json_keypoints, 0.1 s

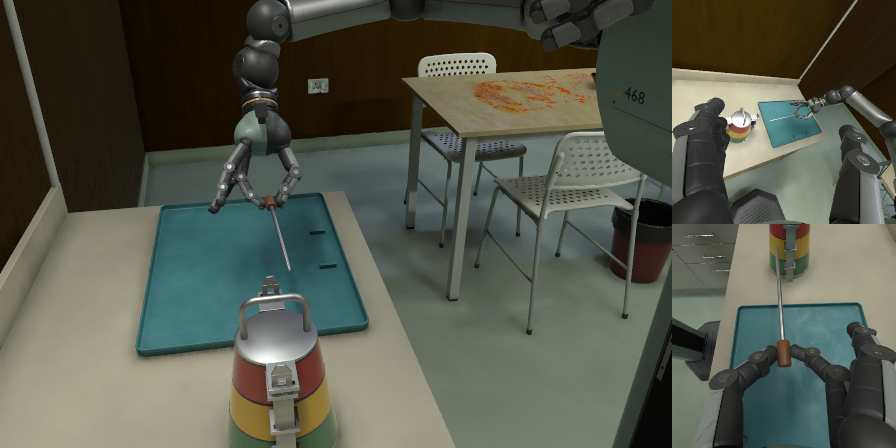R 577 -285 154, 7 70 -71, 100 -6 3, 10, tips 0 -15 144, 23 77 145, 0 13 146, -23 87 141. L 412 130 531, 66 -62 -42, -50 -79 37, 126, tips 0 76 145, 23 -74 147, 0 -74 147, -23 -74 147. Base. Camera 700 544 565, -24 -84 -48, -96 27 0
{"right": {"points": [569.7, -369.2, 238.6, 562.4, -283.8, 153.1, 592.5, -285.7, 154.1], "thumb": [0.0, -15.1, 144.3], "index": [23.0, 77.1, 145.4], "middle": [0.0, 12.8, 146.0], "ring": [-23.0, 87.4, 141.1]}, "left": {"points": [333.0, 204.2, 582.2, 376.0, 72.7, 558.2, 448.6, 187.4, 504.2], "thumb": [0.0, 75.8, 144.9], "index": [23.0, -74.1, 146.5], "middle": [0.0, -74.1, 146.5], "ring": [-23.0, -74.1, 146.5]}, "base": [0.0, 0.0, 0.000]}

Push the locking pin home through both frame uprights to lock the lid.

{"right": {"points": [581.5, -342.0, 250.9, 580.9, -256.3, 166.4, 600.9, -257.8, 167.1], "thumb": [0.0, -4.5, 140.0], "index": [23.0, 76.9, 145.4], "middle": [0.0, -3.7, 138.7], "ring": [-23.0, 88.1, 139.9]}, "left": {"points": [333.1, 204.5, 582.2, 376.1, 72.9, 558.0, 448.7, 187.7, 504.0]}}
